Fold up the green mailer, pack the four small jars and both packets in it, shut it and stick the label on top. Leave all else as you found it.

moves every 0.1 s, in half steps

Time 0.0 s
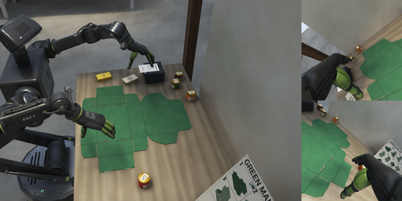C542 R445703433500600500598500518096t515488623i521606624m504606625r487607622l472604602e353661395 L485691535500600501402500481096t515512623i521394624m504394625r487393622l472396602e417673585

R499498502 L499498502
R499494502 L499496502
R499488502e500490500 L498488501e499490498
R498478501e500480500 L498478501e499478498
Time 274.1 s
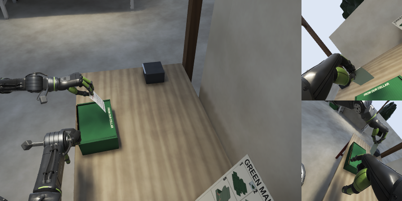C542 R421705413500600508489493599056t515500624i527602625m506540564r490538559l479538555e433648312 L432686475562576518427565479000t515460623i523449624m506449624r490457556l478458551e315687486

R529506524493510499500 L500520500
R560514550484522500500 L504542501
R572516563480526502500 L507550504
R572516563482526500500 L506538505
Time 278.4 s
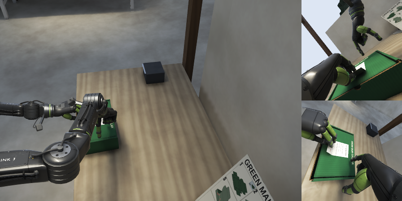C542 R448714449496598481525519595056t515500624i527602625m506540564r490538559l479538555e438649360 L420721472563575517427566482000t515461623i524450625m506449625r490457556l478458551e297704474

R498498496
hold
Lt500490496m500505498
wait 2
R487500518
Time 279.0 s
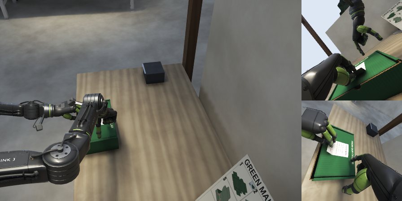C542 R448714448496598481525519595056t515500624i527602625m506540564r490538559l479538555e438649360 L420721472563575517427566482000t515461623i524450625m506449625r490457556l478458551e297704474

R478504536
R473506542
R474506541
R474504541
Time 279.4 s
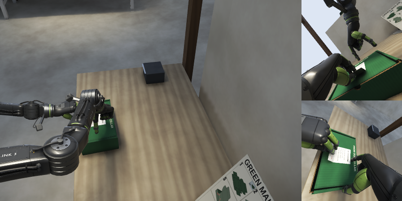C542 R444716457496598481525519595056t515500624i527602625m506540564r490538559l479538555e435651368 L420721472563575517427566482000t515461623i524450625m506449625r490457556l478458551e297704474

R475506536
R484514523
R494524508
R498526499
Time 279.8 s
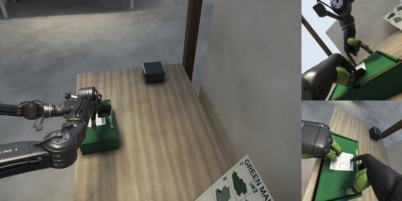C542 R440719462496598481525519595056t515500624i527602625m506540564r490538559l479538555e433653374 L420721472563575517427566482000t515461623i524450625m506449625r490457556l478458551e297704474

R500524497
R498514499
Li498506498
Ri500501500
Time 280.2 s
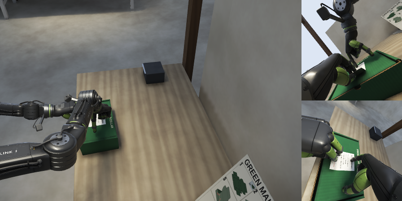C542 R441721463497598483525517595055t515500624i527601626m506540564r490538559l479538555e432655374 L420721472563575517427566482000t515461623i524450625m506449625r490457556l478458551e297704473

R498510496
Lt501492497i499504498m500503498
Lt500497499i500501499m500501499
Lt500501500i500499500m500499500
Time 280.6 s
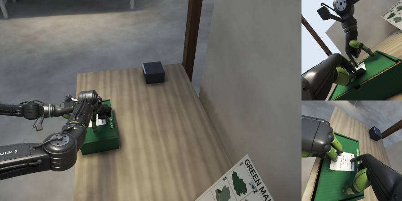C542 R441721463497599483525517595055t515500624i527600626m506540564r490538559l479538555e432655374 L420721472563575517427566482000t515461623i524450625m506449625r490457556l478458551e297704474

Ri500501500 Lt500503500i500497500m500497500
Lt500505500i501494500m500495500
Lt500514500i501482501m500486500r500502504l500501504
Lt500515501i500487501m500487501l500501503
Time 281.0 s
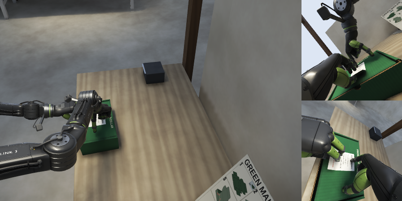C542 R441721463497599483525517595055t515500624i527600626m506540564r490538559l479538555e432655374 L420721472563575517427566482017t515471624i525438626m506440625r490458558l478459553e297704474

Lt500514501r500502507l501502506
Lt500510500l500500503
Lr500500504l500500503
Lr500500502l500500502
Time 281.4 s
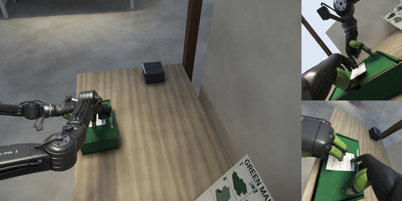C542 R441721463497599483525517595055t515500624i527600626m506540564r490538559l479538555e432655373 L420721472564575517427566482028t515477623i524434626m506434625r490459564l478460557e297704474

Lt500507501r500500502
Lr500500502
Ri500501500 L496498499l500500501
L496496499
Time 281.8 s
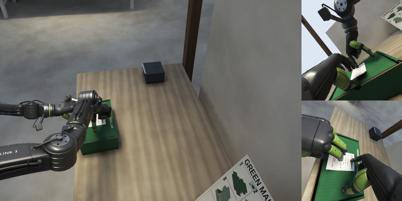C542 R440721463497599483525517595055t515500624i526600626m506540564r490538559l479538555e432655374 L420720472564575517427566482030t515479624i524434626m506434625r490460566l478460559e297704474

L497494500t500504502
L498492499l501501501
L498494499t500501501
Lt500499500
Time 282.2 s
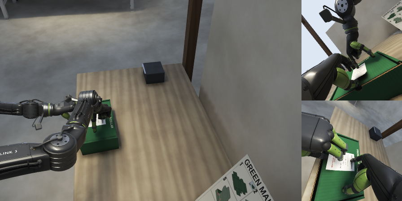C542 R441721463497599483525517595055t515500624i526600626m506540564r490538559l479538555e432655374 L419719472563576517427566481033t515482625i524434626m506434625r490460566l479461560e297703474

Lt500497500
Lt500494499
Lt500492499
hold
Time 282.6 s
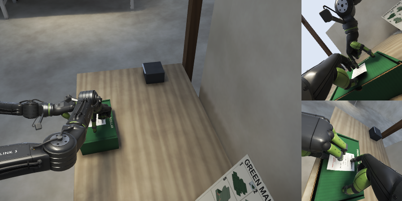C542 R441721463497599483525517595055t515500624i526600626m506540564r490538559l479538555e432655374 L419719472563575517427566482026t515475625i524434626m506434625r490460566l479461560e297703474

hold
L501498498
hold
hold
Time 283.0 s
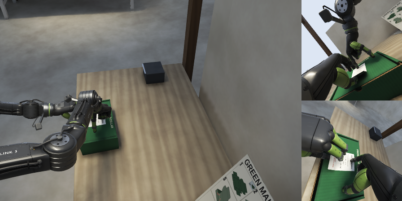C542 R441721463497599483525517595055t515500624i526600626m506540564r490538559l479538555e432655374 L420719471563575517427566482024t515473624i524434626m506434625r490460566l479461560e297704474

hold
L491498498
L481496495
L474494491
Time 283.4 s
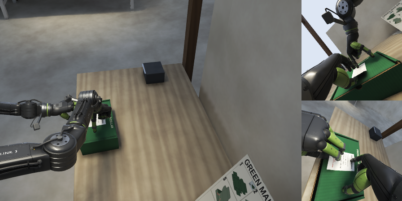C542 R441721463497599483525517595055t515500624i527600626m506540564r490538559l479538555e432655374 L418719471563575517427566482024t515473624i524434626m506434625r490460566l479461560e295704474

L471490488
L466482490
L468476494
L494486529499500502500
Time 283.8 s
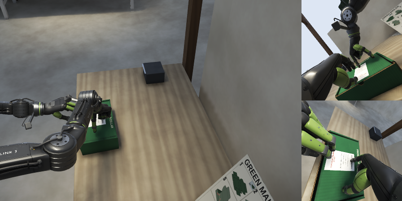C542 R440721463497599483525517595055t515500624i526600626m506540564r490538559l479538555e432655374 L411715469563575517427566482024t515473624i524434626m506434625r490460566l479461560e289703475

L526500569499500504500e522464542
L542506587498500506500
Ri500499500 L540506586498502506500
L537506578499502504500
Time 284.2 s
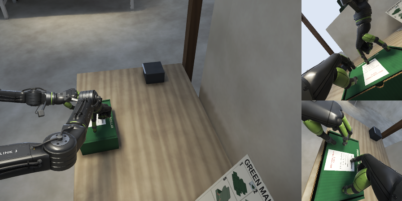C542 R441721463497599484525517595055t515500624i526599626m506540564r490538559l479538555e432655374 L419717488560578516424562481024t515473624i524434626m506434625r490460566l479461560e296695484

L532504568499500504500
L521502546
L511500525
L502498510
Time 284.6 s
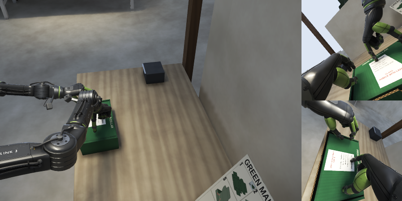C542 R441721463497599484525517595055t515500624i526599626m506540564r490538559l479538555e432655373 L423718497559579515423561481024t515473624i524434626m506434625r490460566l479461560e301690488

hold
hold
hold
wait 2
R504500498493500505500 L497510500
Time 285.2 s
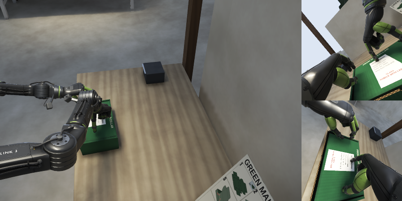C542 R441721463496599483525517595055t515500624i526600626m506540564r490538559l479538555e432655373 L423718497559579515423561481024t515473624i524434626m506434625r490460566l479461560e301690488

R512490502492500506500 L496520502
R509496502493500505500 L497522500
R498504499 L498518499
R476506491 L497512497
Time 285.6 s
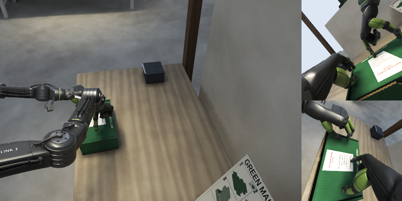C542 R441721463493598481524520595055t515500624i526600626m506540564r490538559l479538555e431655376 L423722498559579515423561481020t515469623i524434626m506434625r490460566l479461560e300692487

R458508485 Lt499504501
R449508483e506496490
R446506484 Lt499507502
R446506484 Lt500508502
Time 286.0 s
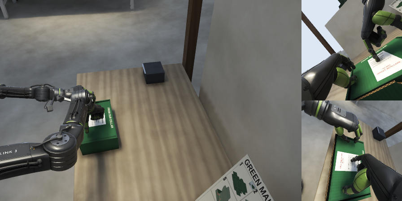C542 R431721461494598481524520595056t515500624i526602625m506540564r490538559l479538555e433654373 L423722498559579515423561481019t515468624i524434626m506434625r490460566l479461560e300692487

R447506482 Lt500509502
R447506482 Lt500510502
R448506488
R461506512 L500508497t499511502
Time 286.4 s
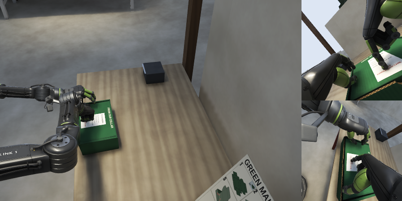C542 R422721459494598481525520595056t515500624i526602625m506540564r490538559l479538555e433654372 L423722498559579515423561481020t515469624i524434626m506434625r490460566l479461560e300692487

R479506535 Lt499512502
R507504532
R534504518 Lt500513502
R551504511e494498513
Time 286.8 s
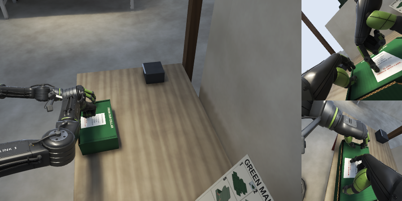C542 R423721465493598481524520595053t515500624i527597627m506540564r490538559l479538555e431655377 L423722498560579515423561481020t515469624i524434626m506434625r490460566l479461560e301692486

R555504509e494496510 Lt500514502
R556504508 Lt500515502
R553504508
R553504508 Lt500516501
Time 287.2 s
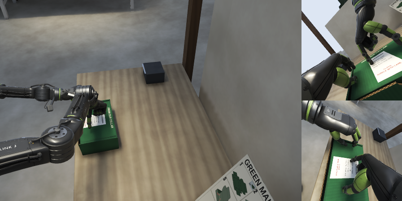C542 R435721468493598481523520595054t515500624i528599626m506540564r490538559l479538555e429655380 L423721498560579515424562481021t515470624i524434626m506434625r490460566l479461560e301692486

R550504505
R537504481
R523504454 Lt500516502
R519504440 Lt500517502
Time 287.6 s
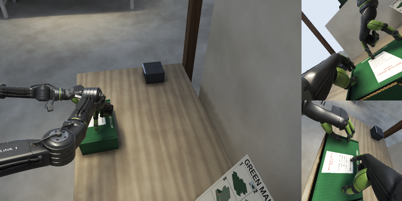C542 R442721464493598481524520595056t515500624i528602625m506540564r490538559l479538555e431655377 L423721498560579515424562481022t515471623i524434626m506434625r490460566l479461560e301692486

R510504441
R488506456e515494463
R461506472e509492479
R447506482 Lt500517503
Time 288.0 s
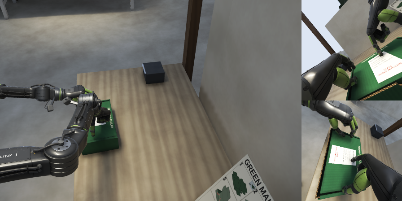C542 R438721457494598481524520595056t515500624i526603625m506540564r490538559l479538555e435654368 L423721498560579516424562481023t515472623i524434626m506434625r490460566l479461560e300692486

R444506482
R444506482
R446506484 Lt500518502
R450506485
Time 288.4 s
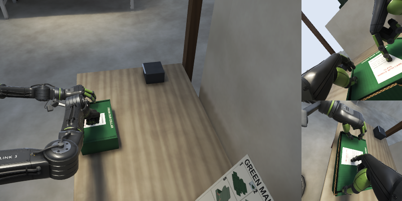C542 R428721454494598481524520595056t515500624i526602625m506540564r490538559l479538555e435654366 L423721498560579515424562481023t515472625i524434626m506434625r490460566l479461560e300692487

R455506486 Lt501518501
R468506489
R481506492
R490506494 Lt501519501
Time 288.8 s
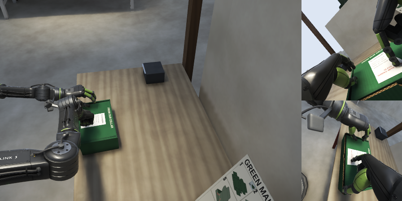C542 R422721453494598481525520595056t515500624i525602625m506540564r490538559l479538555e435654366 L423721498560579515424562481023t515472624i524434626m506434625r490460566l479461560e301692487

hold
hold
hold
R494492495 L495498496
R494480495 L495482496
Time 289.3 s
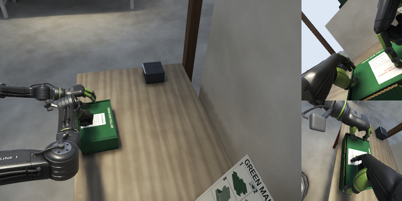C542 R421721452493598481524520595055t515500624i526601626m506540564r490538559l479538555e435654365 L423721498559579515423561481027t515475624i524434626m506434625r490460566l479461560e300692487

R498472499 L496472499
R501468490 L494464501t500508501
R507458457e514470462 L481454510501504506500t499492500e488442542
R514448423 L465446520500510513500t499485499e477408562
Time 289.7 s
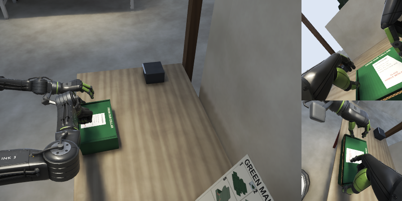C542 R423713447493598480524521595055t515500625i526600626m506540564r490538559l479538555e437650362 L420712500557581514421559482036t515485626i524434626m506434625r490460566l479461560e299685492

R520446407 L454444527498512514500t499485499e470396561
R520446405 L453446526497512516500t500491499e470394551
R520444405 L453446528497512516500
R520446407 L454448530497512516500
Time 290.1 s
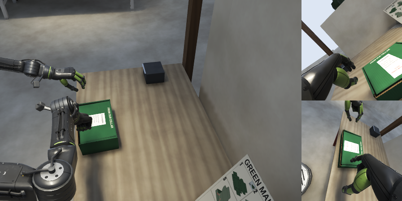C542 R427701426494598480524521595055t515500625i526600626m506540564r490538559l479538555e440643341 L410701506548587508413549489025t515473625i524434626m506434625r490460566l479461560e292662503

R518450413 L457452527497512513500
R516456425 L462456523498510512500
R511470446 L474468515498506509500
R506482471 L485482508
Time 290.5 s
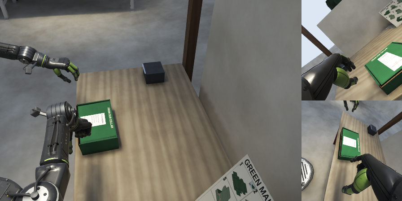C542 R430693412493598480524521595055t515500625i526599626m506540564r490538559l479538555e438640324 L403694510542591504410542494024t515473625i524434626m506434625r490460566l479461560e287644507

R502492488
L498498499499500502500
hold
hold
hold
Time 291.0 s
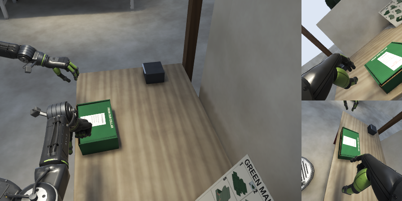C542 R430693412493598480524521595055t515500625i526599626m506540564r490538559l479538555e437640323 L403693510541591504409542493024t515473625i524434626m506434625r490460566l479461560e287643507

hold
hold
L498498496
hold
hold
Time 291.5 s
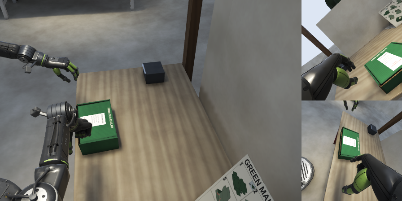C542 R430693412493598480524521595055t515500625i526599626m506540564r490538559l479538555e437640323 L403693510541591504409542493024t515473625i524434626m506434625r490460566l479461560e287643507

hold
hold
hold
hold
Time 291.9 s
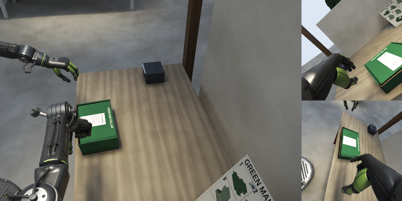C542 R430693412493598480524521595055t515500625i526599626m506540564r490538559l479538555e437640323 L403693510541591504409542493024t515473625i524434626m506434625r490460566l479461560e287643507

hold
hold
hold
hold
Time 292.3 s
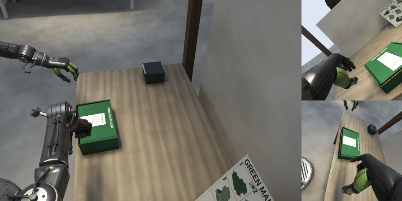C542 R430693412493598480524521595055t515500625i526599626m506540564r490538559l479538555e437640323 L403693510541591504409542493024t515473625i524434626m506434625r490460566l479461560e287643507

done
